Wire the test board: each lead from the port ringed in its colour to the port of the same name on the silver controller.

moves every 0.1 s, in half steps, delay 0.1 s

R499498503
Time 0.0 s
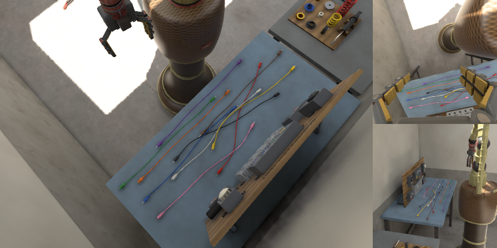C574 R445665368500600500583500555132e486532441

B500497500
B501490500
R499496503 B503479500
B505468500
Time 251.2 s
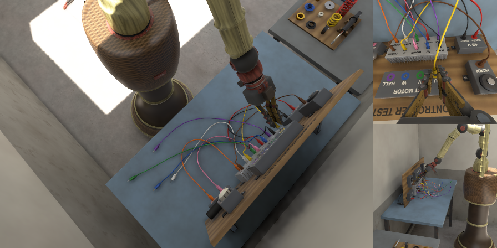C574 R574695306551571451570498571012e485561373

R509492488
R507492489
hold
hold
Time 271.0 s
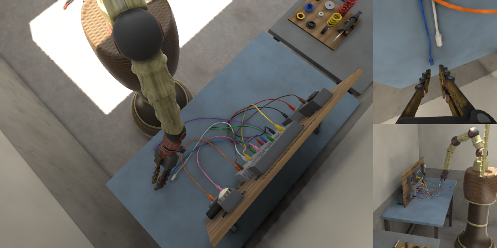C574 R460747252468567433567466434024e468601330

R499496503
hold
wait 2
R498512501
R498526501
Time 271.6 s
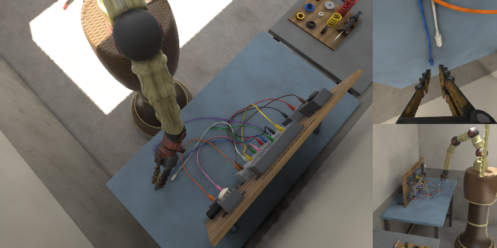C574 R460747252468567433567466434024e468601330

R498534501
R500526500
R499518503
R499512503499498498476
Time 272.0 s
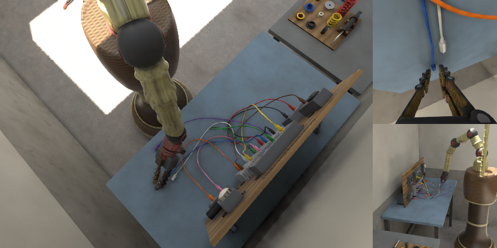C574 R460753252467567433567466434024e469607328

R499508503e500518500
R498506501500500500500
hold
R500506500
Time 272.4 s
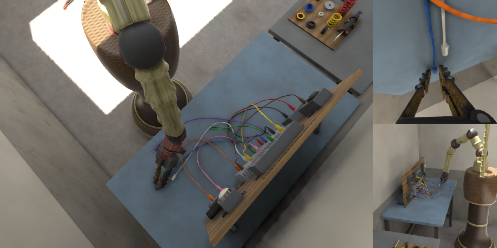C574 R460755252467566433567466434022e469609328

hold
hold
hold
R499498503
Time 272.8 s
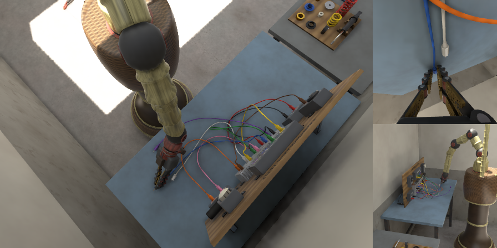C574 R460755252468566432567466434012e469609328

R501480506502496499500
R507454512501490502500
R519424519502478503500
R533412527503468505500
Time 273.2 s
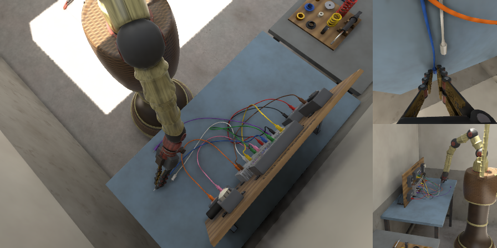C574 R461750253471567431570467437012e468601332

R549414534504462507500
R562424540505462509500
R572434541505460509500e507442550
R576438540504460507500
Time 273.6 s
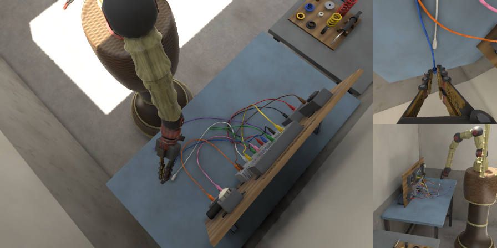C574 R471734260485568428586472456012e467586341

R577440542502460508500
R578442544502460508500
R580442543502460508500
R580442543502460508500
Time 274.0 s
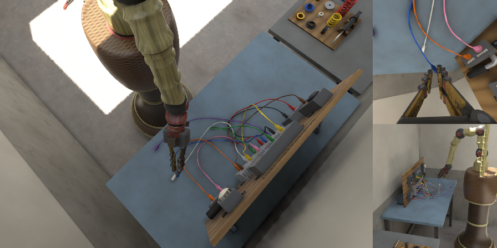C574 R487722269501569427596478481013e468575351

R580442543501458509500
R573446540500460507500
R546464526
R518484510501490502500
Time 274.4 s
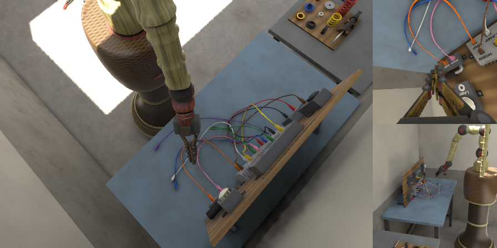C574 R502712277516569430598484507000e468566359

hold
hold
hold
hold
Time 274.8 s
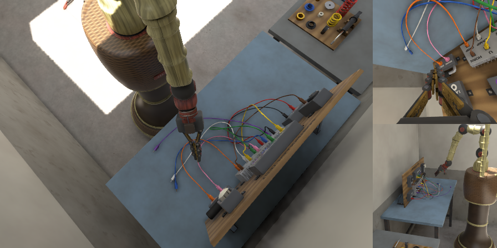C574 R503711277517570430598484509000e468566359

R481508488501498497524
R462522472501496495500
R443536455501494490500
R434542449501494490500
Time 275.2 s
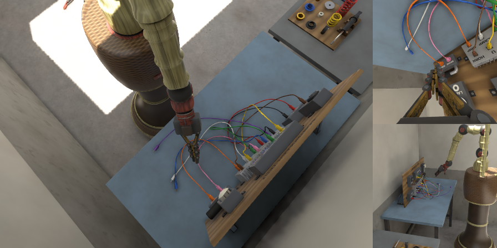C574 R499714274520570431598482510000e463570355

R427548446500494488500
R429550445500492488500
R435558446502492487500
R445564447503494489500
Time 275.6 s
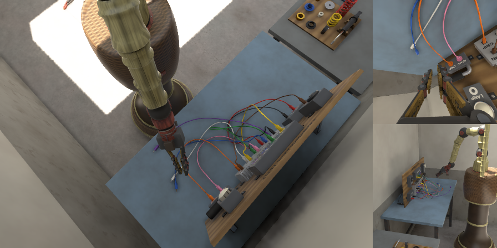C574 R485725262529568433595474515023e453581344

R458574450503494489500e468572412
R473578456501494490500
R486574469500494493500
R496558479500496496500
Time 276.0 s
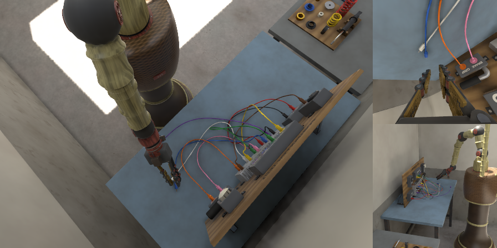C574 R478741252537567436592467519024e447596329

R502530492
hold
hold
R499496503
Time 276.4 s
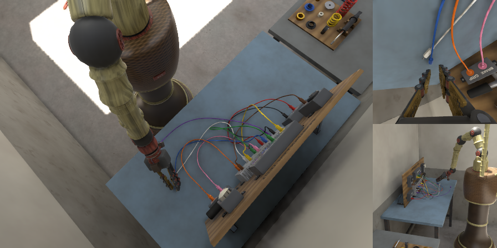C574 R478747250539566436592466520024e446600327

hold
R498500501504504500500
R500504504511508503500
R501510506516512504500
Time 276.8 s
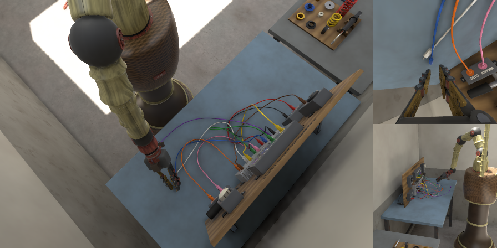C574 R477747250538568437592465518024e447600327

R501516506519512505500
R500520507517512501500
R499520503
R499518503
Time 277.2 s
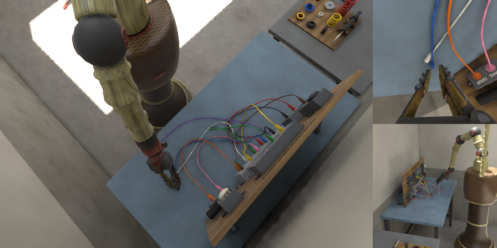C574 R477751251531576443594466506024e450600325

R499512503501500502500
R499504503
R499500503500500500500
hold
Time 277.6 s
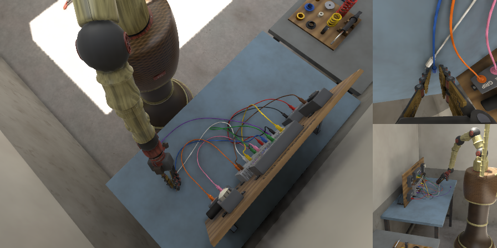C574 R477754251531576443594466506024e450601324

hold
R501496502500500500476
hold
hold
hold
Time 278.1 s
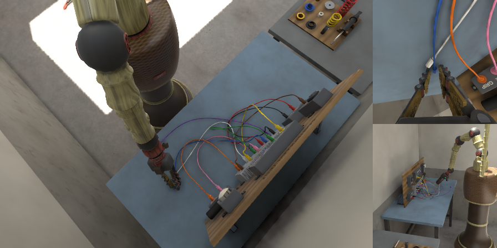C574 R477754251531576443594466506021e450602324

hold
hold
hold
hold
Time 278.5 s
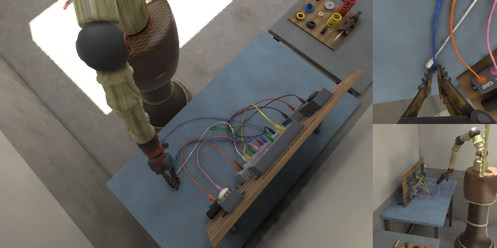C574 R477754251531576443594466506012e450602324

hold
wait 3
R501498502
hold
hold
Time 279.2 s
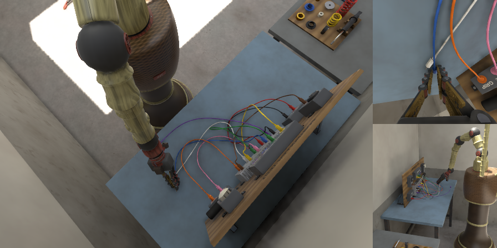C574 R477754251531576443594466506012e450602324

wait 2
R501474506498498501500
R503446512498496504500
R506412517496490505500
R513396525495484508500
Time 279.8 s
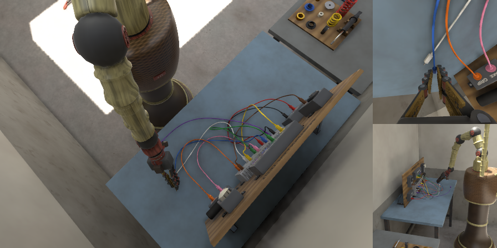C574 R478746253531576443594468509012e450594328

R527390533494480509500
R543396540492478510500
R560408548491478508500
R572418553491478508500
